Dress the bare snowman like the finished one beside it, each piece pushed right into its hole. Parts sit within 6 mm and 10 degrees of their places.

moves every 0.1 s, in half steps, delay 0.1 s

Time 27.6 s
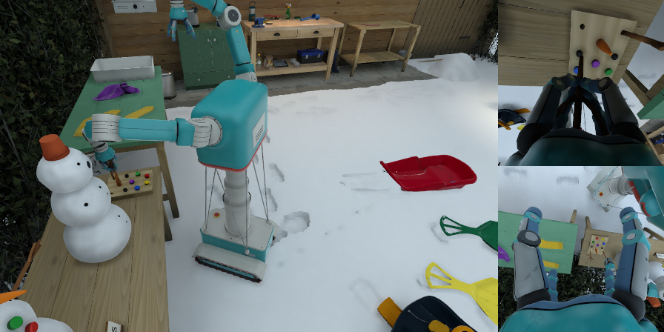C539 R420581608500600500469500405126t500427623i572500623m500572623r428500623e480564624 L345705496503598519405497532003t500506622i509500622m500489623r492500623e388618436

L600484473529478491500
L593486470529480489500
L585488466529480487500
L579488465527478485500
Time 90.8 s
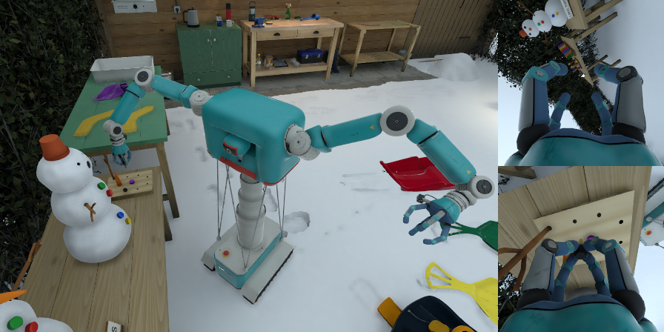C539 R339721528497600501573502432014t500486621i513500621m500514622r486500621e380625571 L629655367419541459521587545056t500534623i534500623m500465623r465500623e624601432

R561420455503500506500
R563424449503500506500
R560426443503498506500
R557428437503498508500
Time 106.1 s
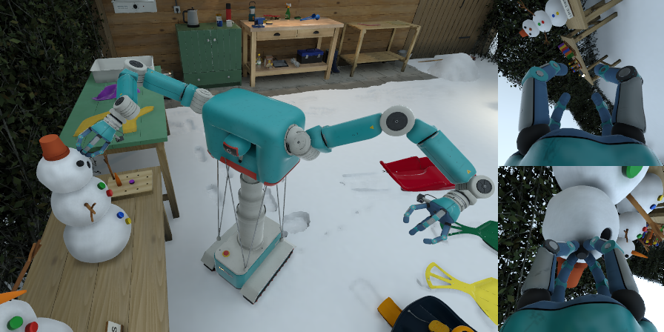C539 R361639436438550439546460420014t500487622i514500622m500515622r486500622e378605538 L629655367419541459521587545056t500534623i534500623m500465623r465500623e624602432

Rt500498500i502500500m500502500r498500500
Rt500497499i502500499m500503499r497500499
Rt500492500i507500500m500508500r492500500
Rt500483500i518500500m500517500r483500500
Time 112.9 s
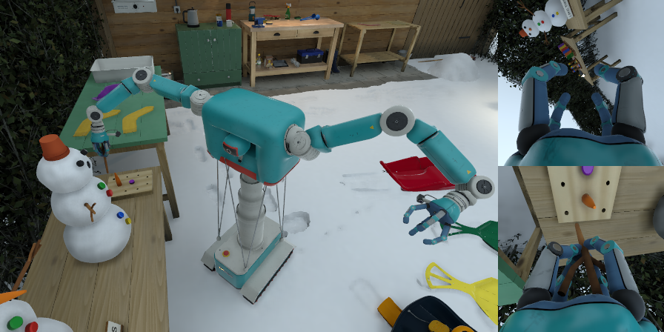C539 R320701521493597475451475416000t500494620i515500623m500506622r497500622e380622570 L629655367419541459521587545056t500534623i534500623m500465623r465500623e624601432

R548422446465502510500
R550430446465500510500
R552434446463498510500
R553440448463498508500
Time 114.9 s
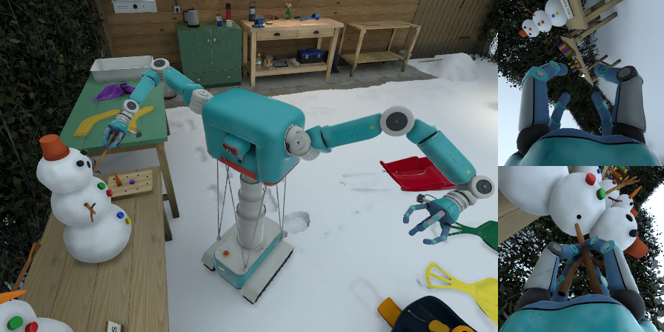C539 R357662477481537409465411471000t500494620i515500623m500506622r497500622e393620589 L629655367419541459521587545056t500534623i534500623m500465623r465500623e624601432

R496496496500486502500
R496498498500484502500
R496498496500486502500
R496498496500488502500
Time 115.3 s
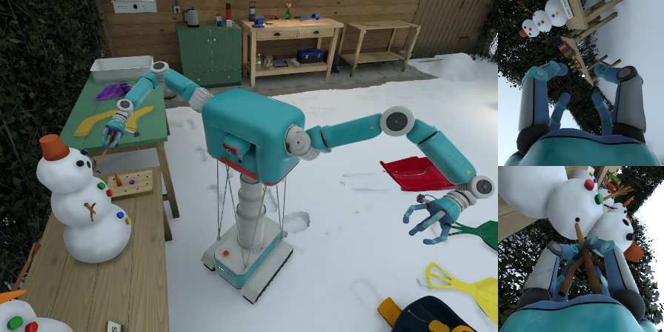C539 R356662476490536407470410468000t500494620i515500623m500506622r497500622e391623588 L629655367419541459521587545056t500534623i534500623m500465623r465500623e624601432

R498498498500492502500
hold
hold
hold
R500496500 L500502500
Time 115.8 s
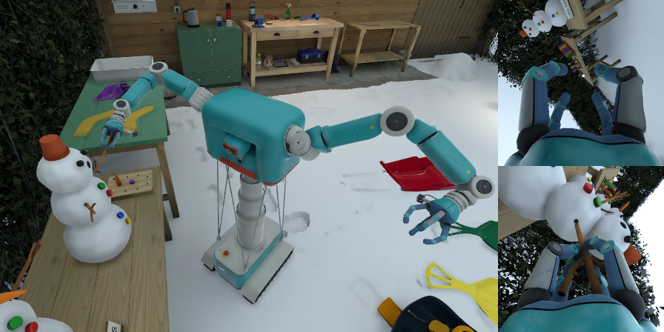C539 R356662475493536407472410467000t500494620i515500623m500506622r497500622e391623587 L629655367419541459521587545056t500534623i534500623m500465623r465500623e624601432

Re502510502 L500510500e495508491
R502496500e502520504 L500518500e490516485
Re505528506 L500524500e491524487
Re505534506 L500528500e491530489
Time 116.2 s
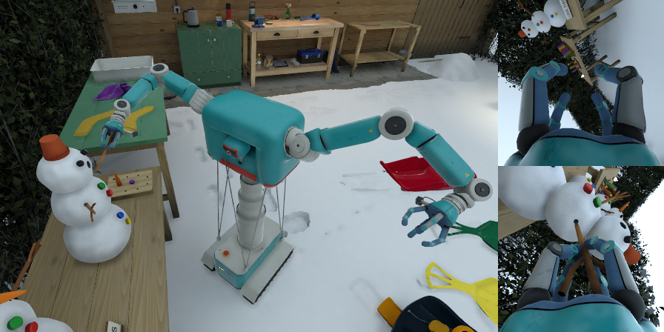C539 R356662475493536407472410467000t500494620i515500623m500506622r497500622e391626588 L629659367419541459521587545056t500534623i534500623m500465623r465500623e622605430

Re505538506 L500534500e491534487
R500496500e504538504 L500536500e491536487
Re504538504 L500538500e491538487
Re502540502 L500536500e491538487
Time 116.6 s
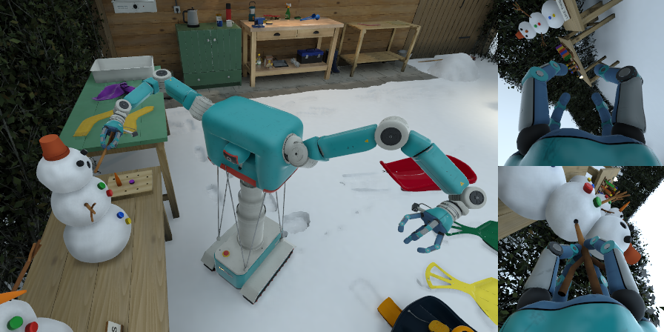C539 R356662475493537407472410467000t500494620i515500623m500506622r497500622e392634589 L629667366419541459521587545056t500534623i534500623m500465623r465500623e620612427

Re502538502 L500532502e491534489
Re502530500 L500526502e493530489
R500500500e500524500 L500522502e493524491
Re500518500 L502514500e495516491
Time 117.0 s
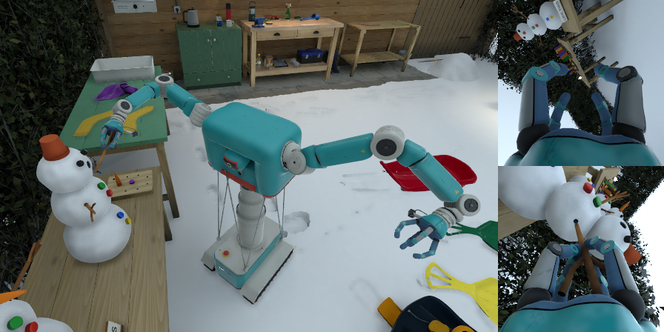C539 R356662475493537407472410467000t500494620i515500623m500506622r497500622e393641589 L629674367419541459521587545056t500534623i534500623m500465623r465500623e619619424

R500498500498500500500 L500506500e497508492
hold
hold
hold
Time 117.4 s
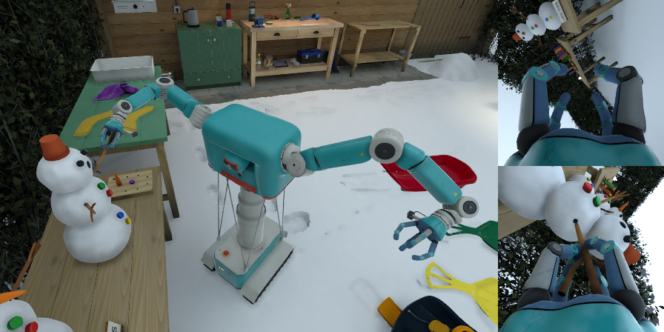C539 R356662475493536407472410467000t500494620i515500623m500506622r497500622e393643589 L629675367419541459521587545056t500534623i534500623m500465623r465500623e618620423

R499504492
R498508484
R496508478
R496508478
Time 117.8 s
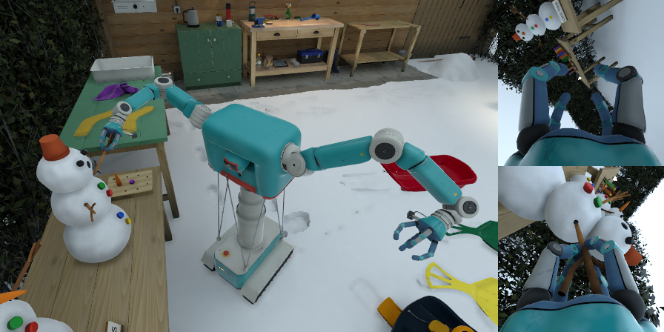C539 R356663473493536407472410467000t500494620i515500623m500506622r497500622e392642588 L629675367419541459521587545056t500534623i534500623m500465623r465500623e618620423

R496508480
R496506484
R499504490
hold
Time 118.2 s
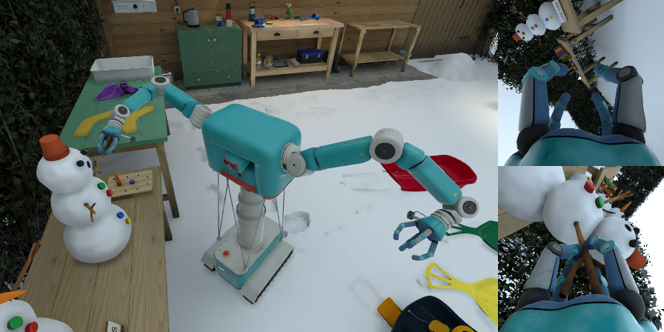C539 R355665469493536407472410468000t500494620i515500623m500506622r497500622e389640584 L629675367419541459521587545056t500534623i534500623m500465623r465500623e618620423

hold
hold
R503494508
R504486522
R506482532
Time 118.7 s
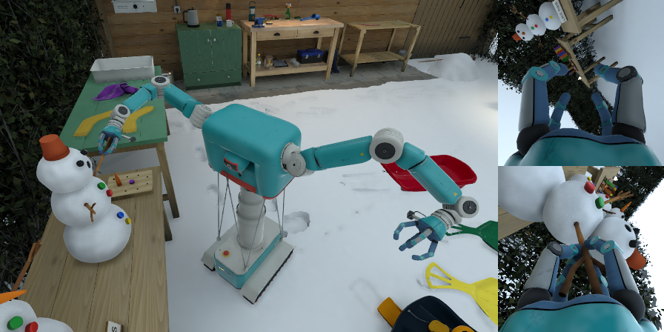C539 R355665469493536407472410467000t500494620i515500623m500506622r497500622e389640584 L629675367419541459521587545056t500534623i534500623m500465623r465500623e618620423

R508482535
R504488520500498500500
hold
hold
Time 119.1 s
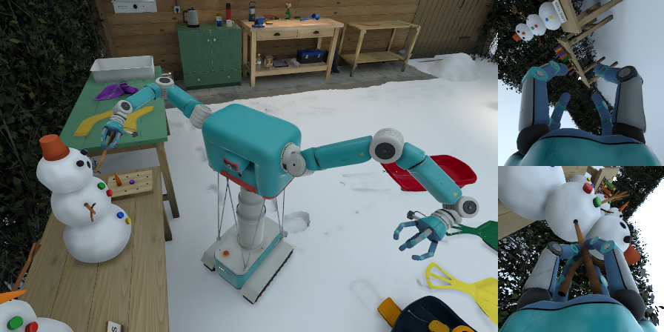C539 R356662475493536407472410467000t500494620i515500623m500506622r497500622e393643589 L629675367419541459521587545056t500534623i534500623m500465623r465500623e618620423

hold
R499504490
R498510478
R497510474
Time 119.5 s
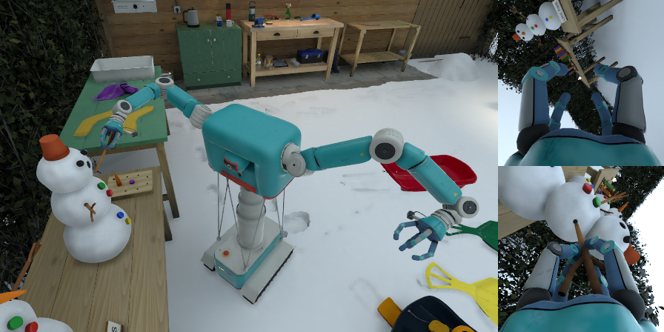C539 R356663474494536407472410467000t500494620i515500623m500506622r497500622e391642587 L629675367419541459521587545056t500534623i534500623m500465623r465500623e618620423

R498508478
R496506482
R496504484
R499502490
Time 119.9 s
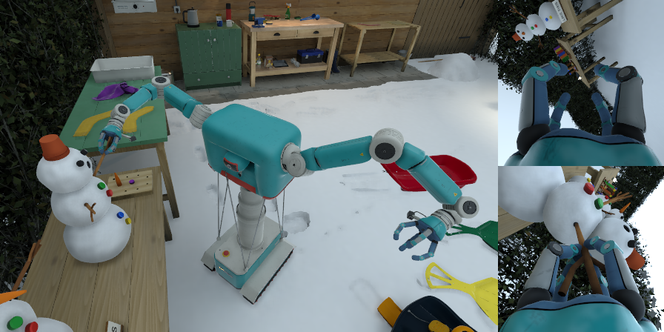C539 R355665469494536407472410467000t500494620i515500623m500506622r497500622e389639584 L629675367419541459521587545056t500534623i534500623m500465623r465500623e618620423

hold
hold
hold
R498508482
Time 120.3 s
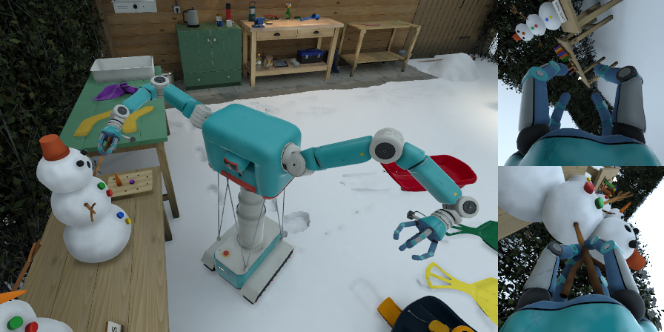C539 R355665469494536407472410467000t500494620i515500623m500506622r497500622e389639583 L629675367419541459521587545056t500534623i534500623m500465623r465500623e618620423

R495514470
R494518462
R494518460
R494518460
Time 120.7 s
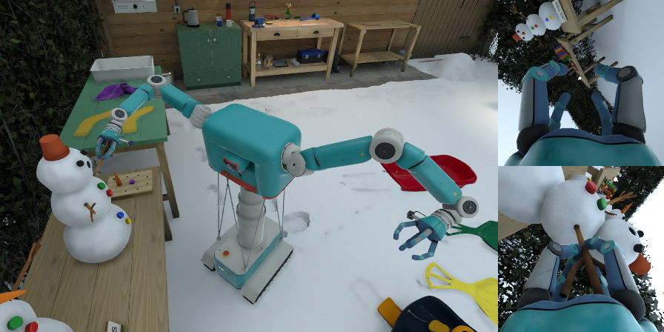C539 R354668463494536407472410467000t500494620i515500623m500506622r497500622e385636577 L629675367419541459521587545056t500534623i534500623m500465623r465500623e618620423

R494516464
R497510476
Rt500523481
hold
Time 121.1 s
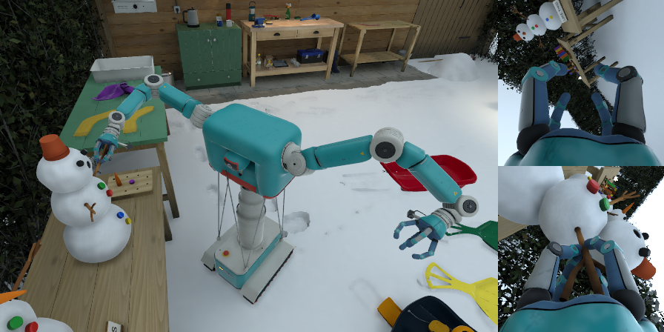C539 R353669461494535407472409468000t500494620i515500623m500506622r497500622e384635574 L629675367419541459521587545056t500534623i534500623m500465623r465500623e618620424

L497500494
Rt500518486i465500473m500469472r530500472
R499502490t500507496i486500494m500487493r512500493
R502498498t500499500i501500500m500501500r499500500
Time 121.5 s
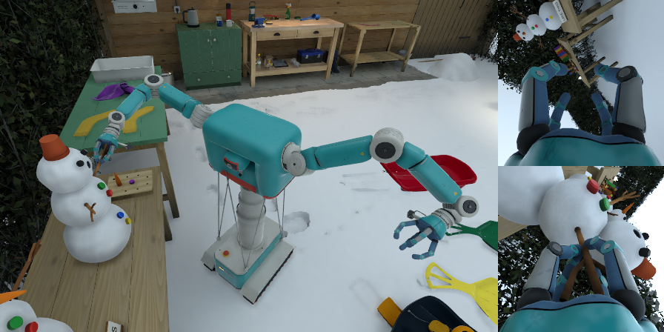C539 R353669461494535407472409468000t500494620i515500623m500506622r497500622e384635574 L629675367419541459521587545056t500534623i534500623m500465623r465500623e618620423

R502498498t500498500i501500500m500502500r498500500
Rt500498499i502500499m500502499r498500499
Rt500497499i503500499m500502499r497500499
R500496502t500487501i511500499m500513499r483500500
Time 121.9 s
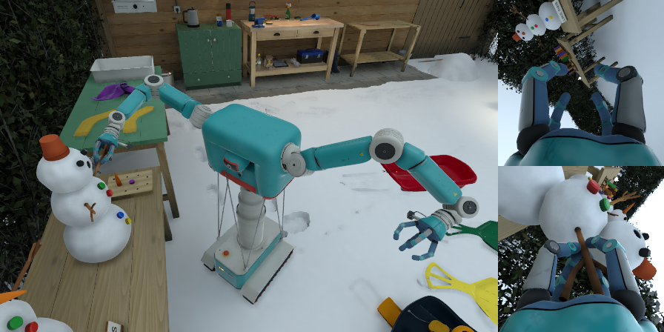C539 R353669461494536407472410467007t500490620i518500624m500510623r494500622e384635575 L629675367419541459521587545056t500534623i534500623m500465623r465500623e618620423

R502490522t500483502i514500499m500518500r478500501
R505482544t500486502i509500500
R505474560i503500500
R505472566t500497501
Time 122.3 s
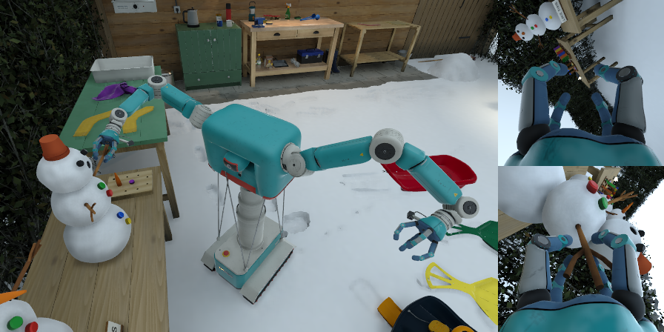C539 R354667467494536407472410467039t500474622i529500623m500526623r475500623e387638580 L629675367419541459521587545056t500534623i534500623m500465623r465500623e618620423

R503474568502502500500r497500500
R502478568506502497500
R488490570515506494500
R474506573527510491500
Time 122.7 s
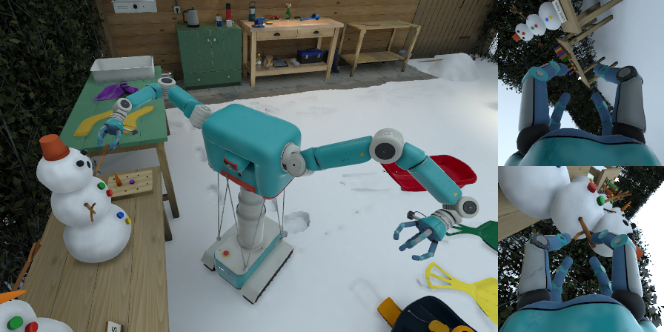C539 R353663484492541409469412463043t500472623i529500623m500528623r471500623e396644593 L629675367419541459521587545056t500534623i534500623m500465623r465500623e618620423

R464522570533512488500
R459536567533512488500
R456550561535512488500
R458560557535512490500
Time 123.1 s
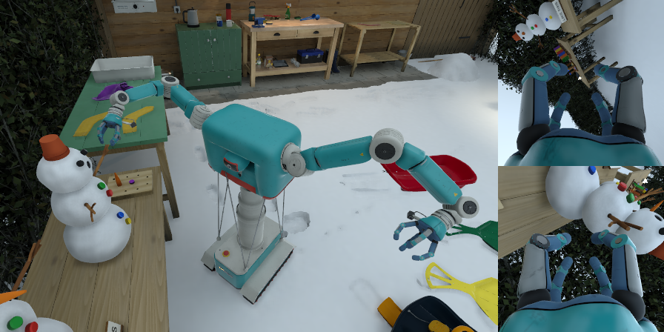C539 R346669497489560421460424448043t500472623i529500623m500529623r471500623e398643594 L629675367419541459521587545056t500534623i534500623m500465623r465500623e618620423

R459570551535512490500
R461580547535512488500
R464586538535510488500
R469586530535510490500
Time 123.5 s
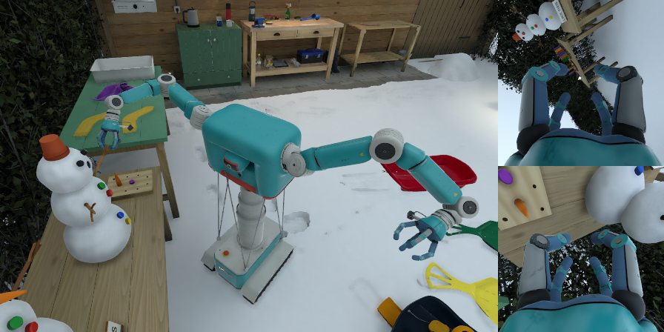C539 R337686508489579440449444435043t500472623i529500623m500529623r471500623e396640591 L629675367419541459521587545056t500534623i534500623m500465623r465500623e618620423

R472586521535510490500
R478584517535510490500
R481584512537510490500
R485582508537510490500
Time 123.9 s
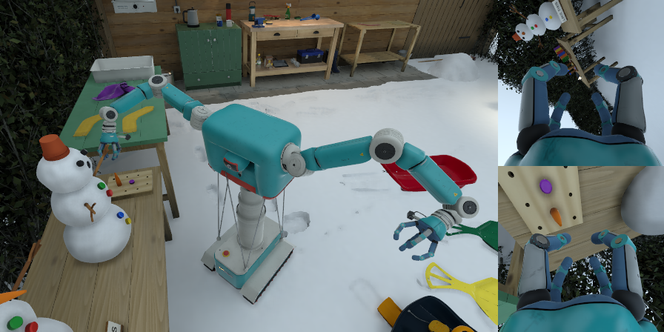C539 R332705513493593464441467427043t500472623i529500623m500529623r471500623e388638582 L629675367419541459521587545056t500534623i534500623m500465623r465500623e618620423

R488582501535510492500
R492584499535510492500
R494584499531510493500
R498582496527508493500e466522425
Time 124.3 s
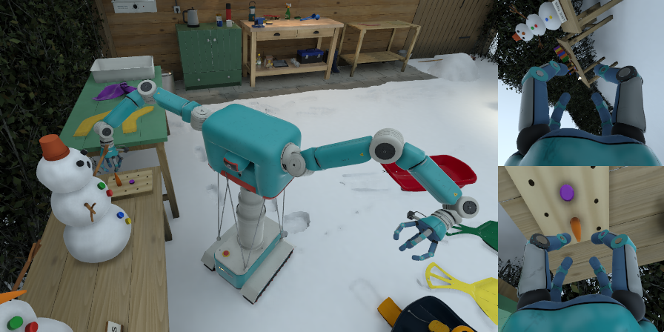C539 R329724514498599490434491426043t500472623i529500623m500529623r471500623e379640568 L629675367419541459521587545056t500534623i534500623m500465623r465500623e618620423

R500572498516504496500
R500558498
R500548502500502500500
R500538500
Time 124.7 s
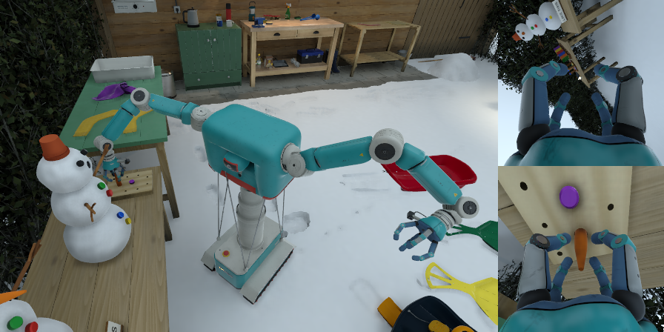C539 R329740514500600500431500427043t500472623i529500623m500529623r471500623e373646555 L629675367419541459521587545056t500534623i534500623m500465623r465500623e618620423

R500520500
R502506500
hold
hold
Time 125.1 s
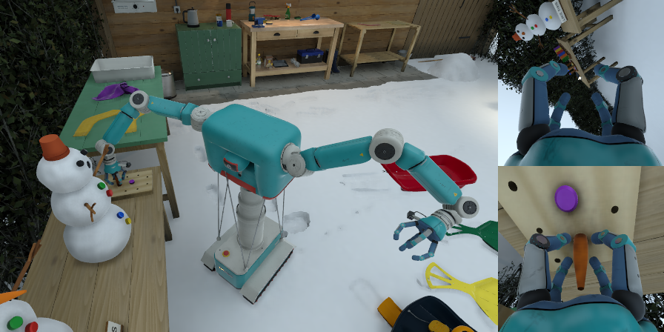C539 R329743514500600500431500427043t500472623i529500623m500529623r471500623e372647554 L629675367419541459521587545056t500534623i534500623m500465623r465500623e618620423

Rt500504500i496500500m500496500r503500500
Rt500512500i489500500m500489500r511500500
Ri489500500m500489500r511500500
Rt500512500i488500500m500488500r512500500
Rt500505500i490500500m500490500r511500500
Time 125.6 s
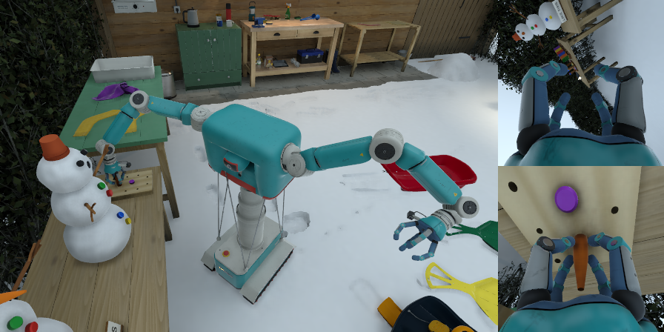C539 R329743514500600500431500427027t500481623i521500623m500521623r478500623e372647554 L629675367419541459521587545056t500534623i534500623m500465623r465500623e618620423

Rt500503500i495500500m500497500r505500500
Rt500507497i491500496m500491496r508500497
Rt500519489i474500483m500474483r524500484
Rt500528480i463500468m500462468r536500469
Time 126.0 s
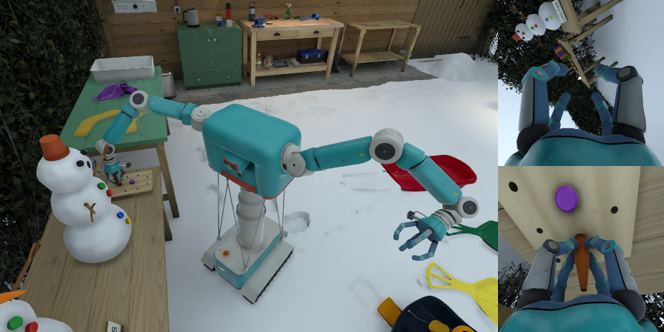C539 R329743514500600500431500427018t500485624i516500624m500517624r484500624e372647554 L629675367419541459521587545056t500534623i534500623m500465623r465500623e618620423

Rt500529477i461500464m500459463r538500465
R500492500t500529477i460500463m500459462
R500474500t500523484i465500472m500463471r531500476
R500454500t500520487i468500476m500467475r527500480
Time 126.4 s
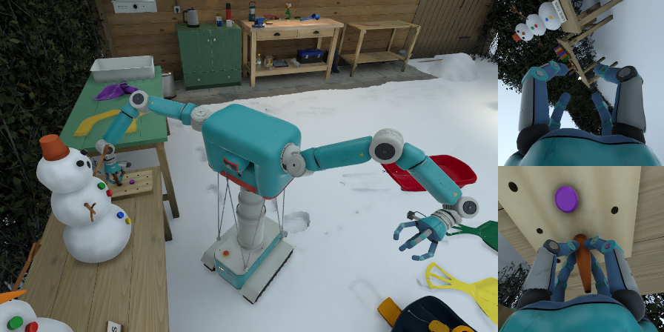C539 R329743514500600500431500427015t500488622i515500623m500516623r487500622e372647554 L629675367419541459521587545056t500534623i534500623m500465623r465500623e618620423

R502438500500500502500
R510430497501500506500
R533426486504500514500
R557424474506502521500
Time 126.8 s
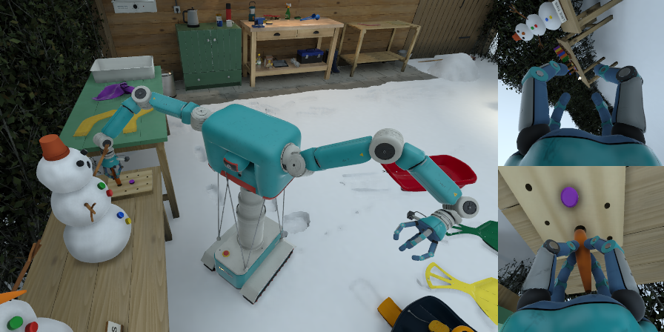C539 R331729513497600500431498428016t500487622i515500623m500516623r487500622e376641562 L629675367419541459521587545056t500534623i534500623m500465623r465500623e618620423

R572426462507502525500
R575432453507500527500
R575436447505500528500e506476495
R572436442505498526500
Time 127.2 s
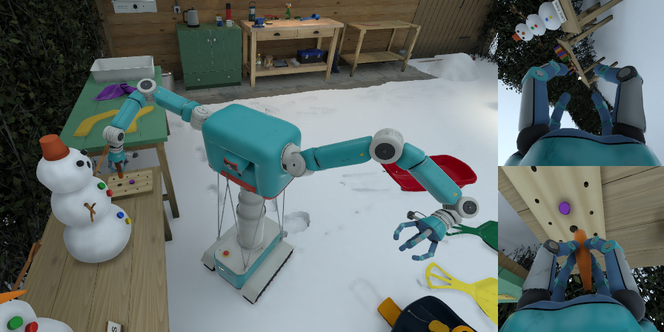C539 R343716506480598505432490427016t500487622i515500623m500516623r487500622e379637566 L629675367419541459521587545056t500534623i534500623m500465623r465500623e618620423

R570436438505496526500
R568438438505494528500
R563436437503492528500
R561434433503490530500i468501475m501466475r527501481
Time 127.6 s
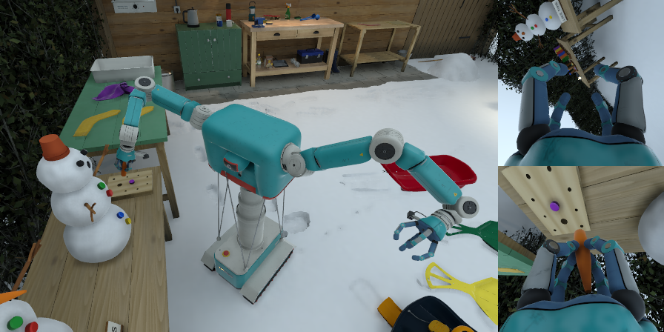C539 R358702493460591507438478425016t500487622i515500623m500516623r487500622e378632558 L629675367419541459521587545056t500534623i534500623m500465623r465500623e618620423

R559432431503488530500i468501475m501466475r527501481
R555432432502486532500i468501475m501466475r527501481e508456409
R551434432502484532500i467501475m501466475r527501481
R547434432502484534500i467501475m502466474r527501481
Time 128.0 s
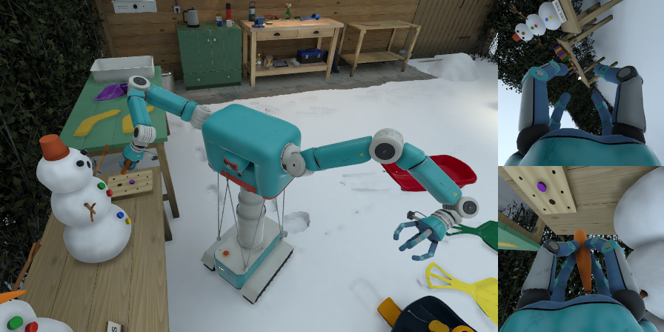C539 R371686477437577503453465419016t500487622i515500623m500516623r487500622e379621536 L629675367419541459521587545056t500534623i534500623m500465623r465500623e618620423

R543436435500484534500i467501475m502466474r527501481
R537438438500484532500i467501475m502466474r527501481
R533440438500482532500i467501475m502466474r527502481e539462431
R531442438500482534500t501520487i467501475m502466474r527502481e551450436
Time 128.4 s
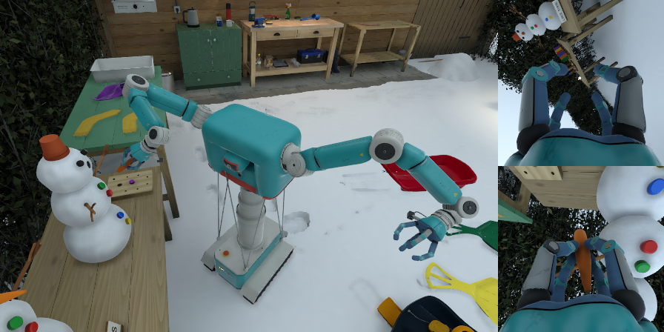C539 R380672462420560495473456414016t500487622i515500623m500516623r487500622e385614519 L629675367419541459521587545056t500534623i534500623m500465623r465500623e618620423

R530440440498482534500i467502475m502466474r527502481e562444443
R526440441496482533500i467502475m502466474r527502481e563450453
R524442441496482533500i467502475m502466474r527502481e552466458
R520442441498482532500t501520488i467502475m502466474r527502481e542480463
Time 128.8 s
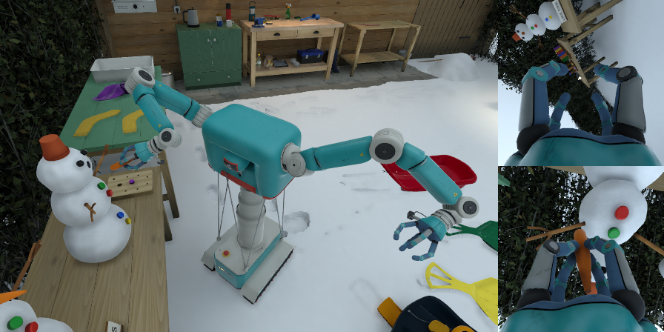C539 R385659449409537482497451413016t500487622i515500623m500516623r487500622e398604508 L629675367419541459521587545056t500534623i534500623m500465623r465500623e618620423

R514444442495482531500t501520488i467502475m502466474r527502481e535486468
R508448445495484529500t501520488i467502475m502466474r527502482
R502462460496488523500t501520487i467502474m502466474r527502481
R497478476498492516500t501520487i467502475m503466474r527502481
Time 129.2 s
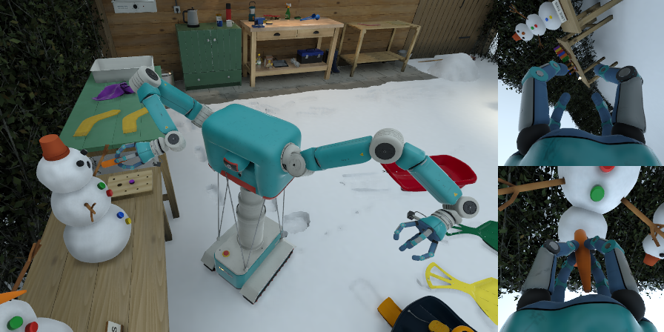C539 R388648436406516470518450415016t500487622i515500623m500516623r486500622e404601502 L629675367419541459521587545056t500534623i534500623m500465623r465500623e618620423

R497490490t501520487i467502475m503466474r527502481
Rt501520487i467502474m503466474r527502481
R500498502i467502475m503466474r527502482
Rt501520488i467502475m503466474r527502482
R496498502t501520487i467502474m503466473r527502481
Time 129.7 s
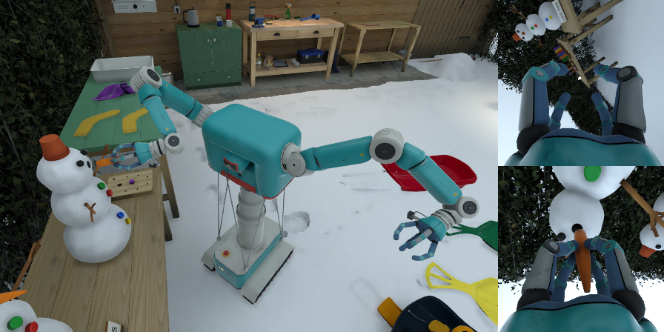C539 R387646434406511468523451416016t500487622i515500623m500516623r486500622e404601502 L629675367419541459521587545056t500534623i534500623m500465623r465500623e618620423

R484496502500496500500t501520487i467502474m503466473r527502481
R472492501500494500500t501520487i467502474m503466473r527502481
R468494500500494500500t501520488i467502474m503466474r527502482
R472498497t501520488i467502474m503466474r527502482
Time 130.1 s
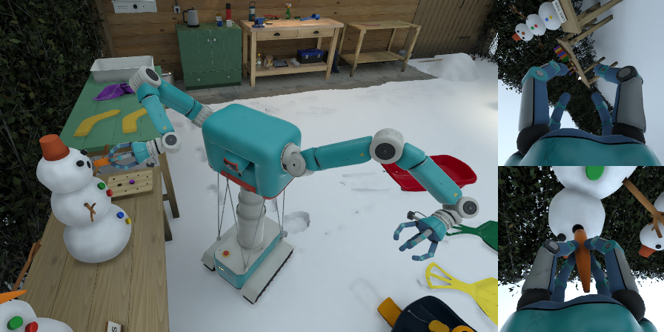C539 R384645434407511466525451417016t500487622i515500623m500516623r486500622e402602505 L629675367419541459521587545056t500534623i534500623m500465623r465500623e618620423

R477500496t501520488i467502474m503466474r527502482
R481498496t501520488i467502474m503466474r527502482
R490498497t501520488i467502474m503466474r527502482
Rt501520488i467502474m503466474r527502482
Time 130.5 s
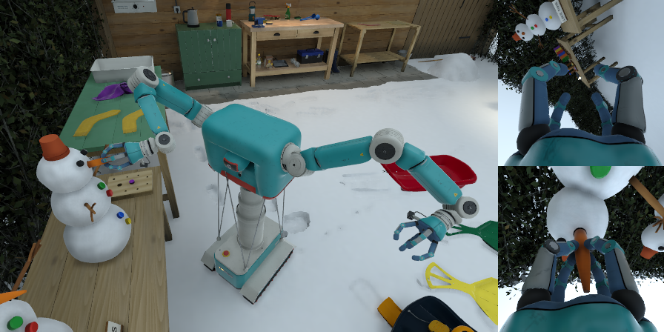C539 R378646433407511465526451417016t500487623i515500623m500516623r486500622e399603507 L629675367419541459521587545056t500534623i534500623m500465623r465500623e618620423

Rt501520488i467502474m503466473r526502482
Rt501520488i467502474m503466473r526502482
Rt501520488i467502474m503466473r526502482
Rt501520487i467502473m503466473r526503482
R502496500t501520488i466502473m503466473r526503482
Rt501520488i467502473m503466473r526503482
Rt501520488i467502473m503466473r526503482
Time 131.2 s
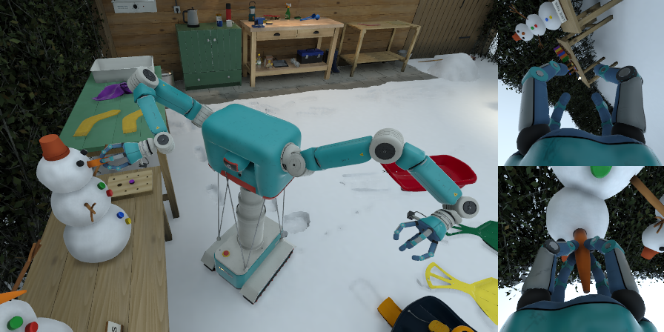C539 R378646433407511465526451417016t500487623i515500623m500516623r486500622e399603507 L629675367419541459521587545056t500534623i534500623m500465623r465500623e618620423

Rt501520488i467502474m503465473r526503483
Rt501520488i467502474m503465473r526503483
Rt501520488i467502474m503465473r526503483
R494498497t501520488i467502473m503465472r526503482
R477500492t501520488i467502473m503465472r526503482
R465502490t501521487i465502471m503464470r528503480
R463502490t501524484i463502467m503461466r532502476e491506507
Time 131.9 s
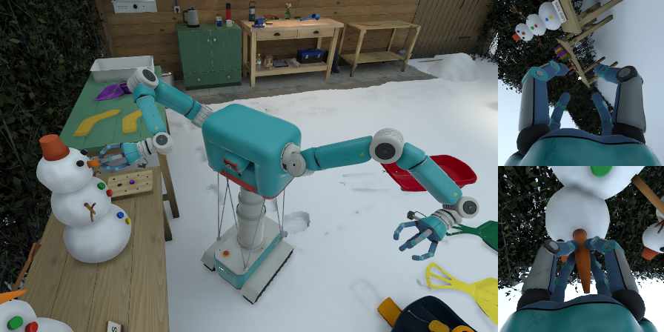C539 R376646432407511465525451417016t500487623i515500623m500516623r486500622e398604507 L629675367419541459521587545056t500534623i534500623m500465623r465500623e618620423

R473500493498498500500t501526481i460502462m503459461r535502472
R490496497t501521486i465502470m503463469r529503479
Rt501522486i464502470m503463468r529503479
Rt501524483i461502464m503460463r532502475
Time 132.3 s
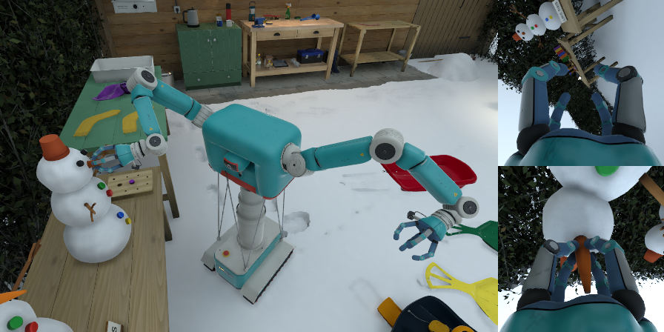C539 R371647431407511464526450417015t500487622i515500623m500516623r487500622e397605508 L629675367419541459521587545056t500534623i534500623m500465623r465500623e618620423

Rt501527480i459502459m502458458r535502470
R496496498t501515492i474501483m502474483r520502488
R500496498t500499500i499500500m500500501r500500501
R502496500t500498500i501500500m500501500r499500500
Rt500498500i502500500m500502500r498500500
Rt500497499i503500499m500503499r497500499
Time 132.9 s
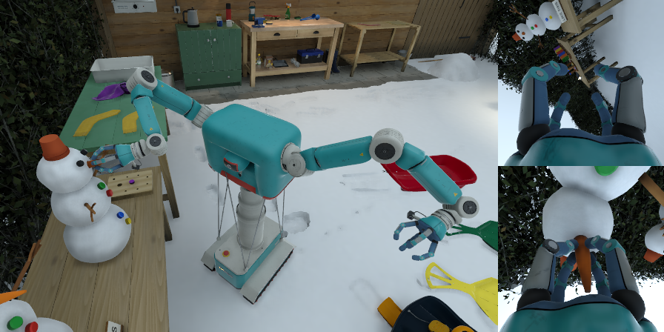C539 R372646431407511464526450417019t500485623i517500624m500518624r485500623e397605507 L629675367419541459521587545056t500534623i534500623m500465623r465500623e618620423

Rt500492500i507500499m500507499r492500500
Rt500483500i517500499m500515499r483500500
Rt500484501i515500500m500514500r483500501
R511498505
